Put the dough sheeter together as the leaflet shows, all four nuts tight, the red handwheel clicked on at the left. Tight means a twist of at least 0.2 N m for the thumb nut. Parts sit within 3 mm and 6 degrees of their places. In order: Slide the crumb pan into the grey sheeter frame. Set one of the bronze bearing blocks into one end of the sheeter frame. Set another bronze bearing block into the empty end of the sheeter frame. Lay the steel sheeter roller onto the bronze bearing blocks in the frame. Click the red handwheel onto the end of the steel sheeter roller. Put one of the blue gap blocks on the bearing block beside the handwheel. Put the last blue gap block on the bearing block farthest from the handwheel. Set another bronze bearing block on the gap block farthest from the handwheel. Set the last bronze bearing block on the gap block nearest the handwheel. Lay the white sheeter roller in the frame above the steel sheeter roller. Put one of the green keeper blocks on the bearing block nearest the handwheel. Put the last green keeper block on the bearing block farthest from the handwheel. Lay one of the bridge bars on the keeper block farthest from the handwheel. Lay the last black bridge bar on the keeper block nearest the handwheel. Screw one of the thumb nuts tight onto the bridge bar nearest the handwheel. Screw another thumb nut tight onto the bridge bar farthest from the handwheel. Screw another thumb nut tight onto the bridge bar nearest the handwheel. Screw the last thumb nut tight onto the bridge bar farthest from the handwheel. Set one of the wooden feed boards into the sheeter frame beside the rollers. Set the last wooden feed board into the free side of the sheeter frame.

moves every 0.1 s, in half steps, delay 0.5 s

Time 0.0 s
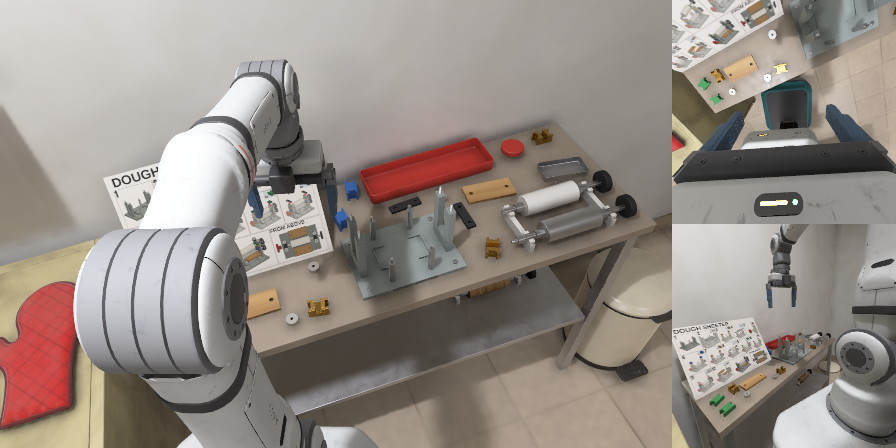C549 R467653387500600500600500496110e462574296

hold
B496500500
B487500500
B476500500
B467500500
B459500500
B455500500
B455500500
B459500500
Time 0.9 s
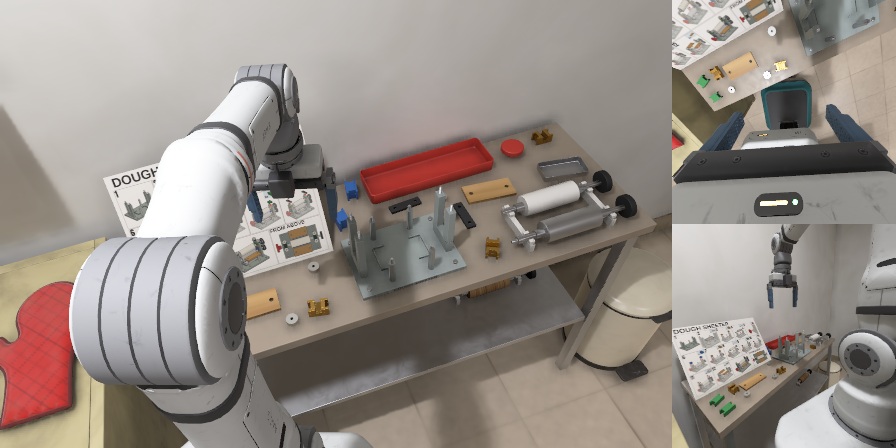C549 R467654383500600500600500496110e462574294

B466500500
B476500500
B487500500
B496500496
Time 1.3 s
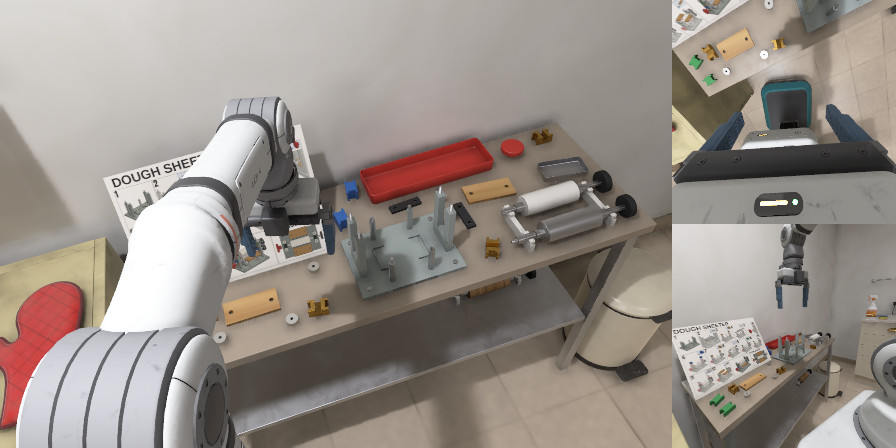C549 R466653362500600500600500496110e461574272

B500500487
B500500474
B500500460
R502500499 B500500446
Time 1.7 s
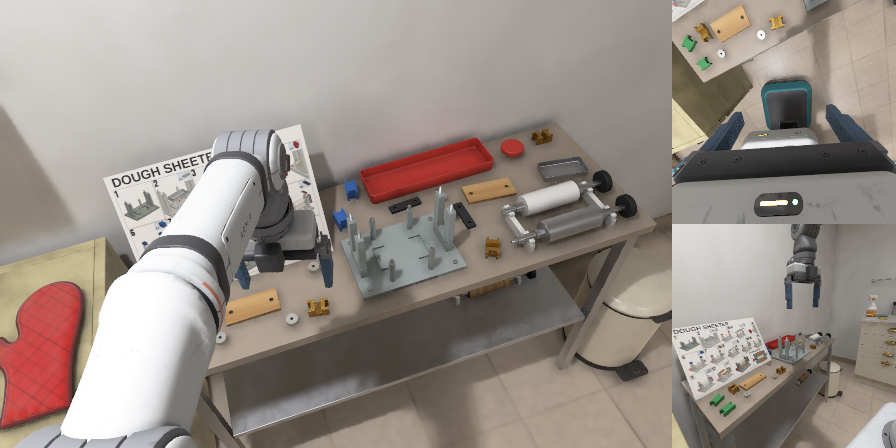C549 R465653352500600500600500496110e461574263

B501500434
R502500499 B501500420
B501500411
B500500402
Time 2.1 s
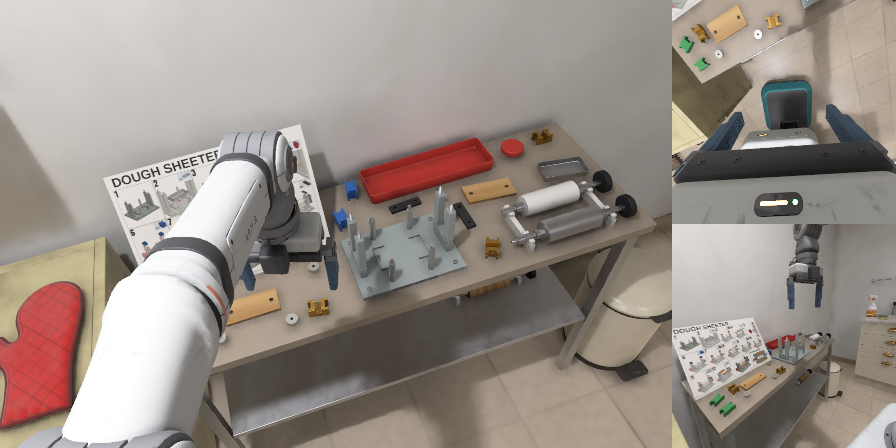C549 R469653351500600500600500492110e461574261

B500499394
R503500501 B499499390
R502500499500502500500 B498499384
B500497385
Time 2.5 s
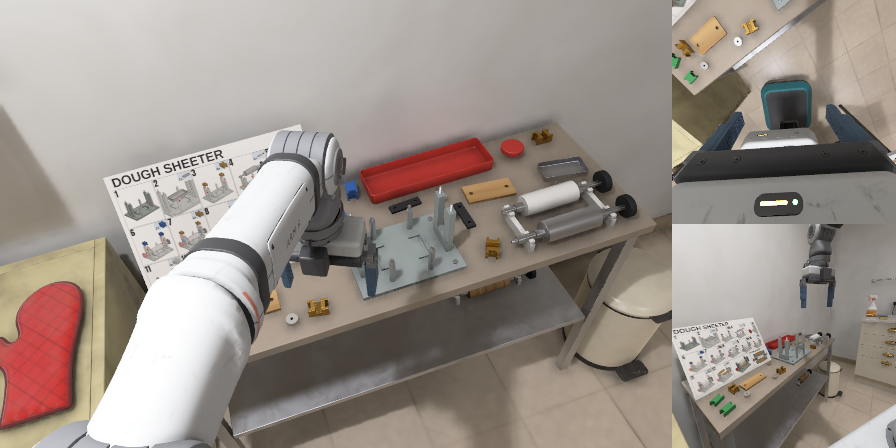C549 R483654350500600500598500479110e463574261

B502495387
B500499391
B499498398
B500495408
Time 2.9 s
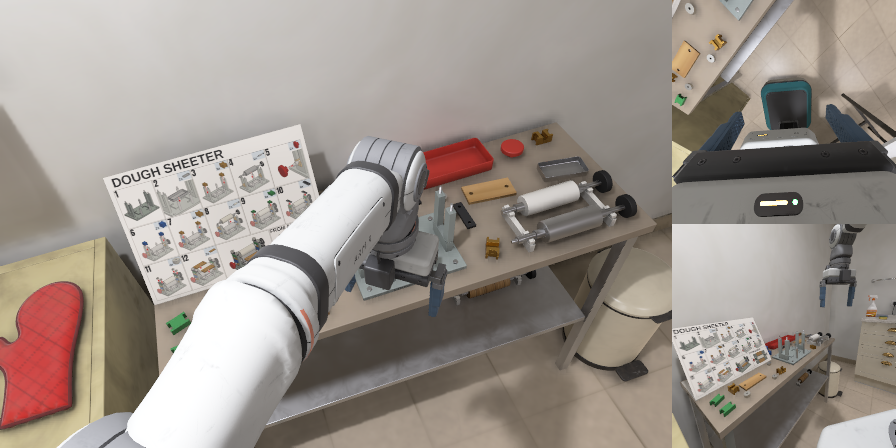C549 R504654343499600500591500458110e465574261

B497497412
B497496419
R497498501 B500492434
B499494448
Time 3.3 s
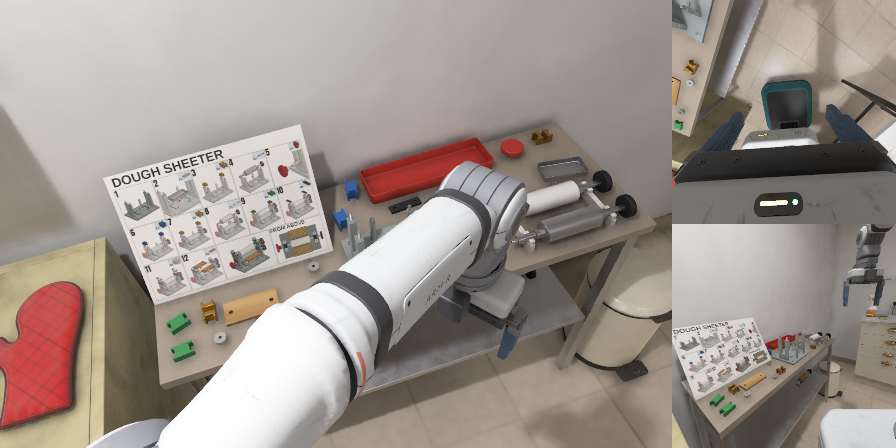C549 R524653330500600500578500437110e468574260

B498495463
hold
R504502500500498500500 B501494487
B505494491
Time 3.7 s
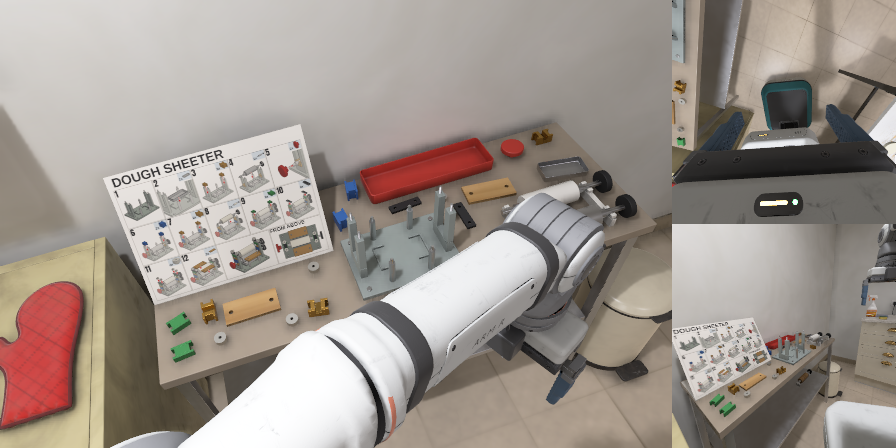C549 R541654316500600500565500424110e471574258

B509494496
B514494501
R499500502 B519494505
B524495510
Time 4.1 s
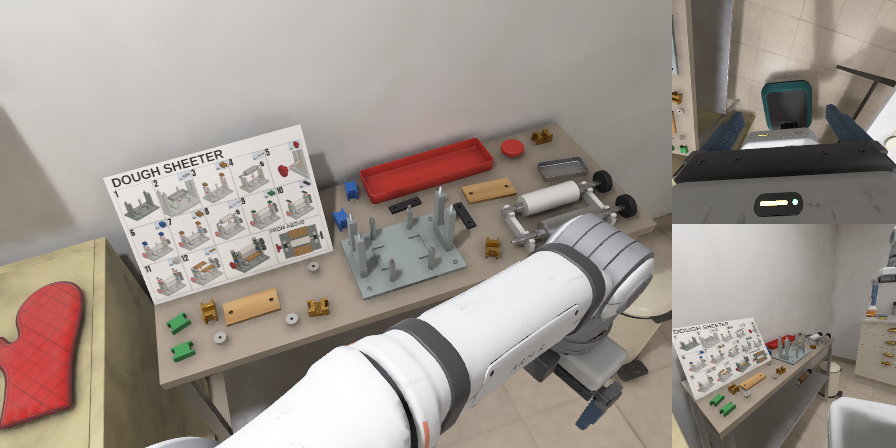C549 R544654312500600500561500420110e471574257

B528495513
B532496514
B536497516
B540497516
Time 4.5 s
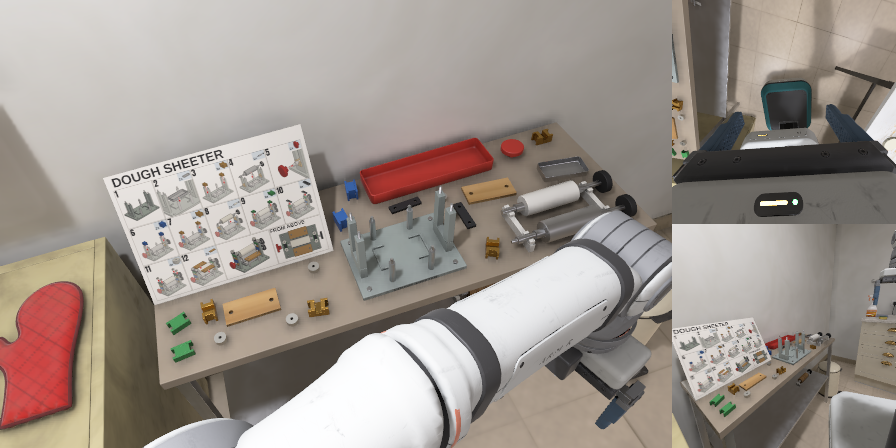C549 R550653313500600500559500419110e475574260

B544498516
B547498516
B549499516
B551500516
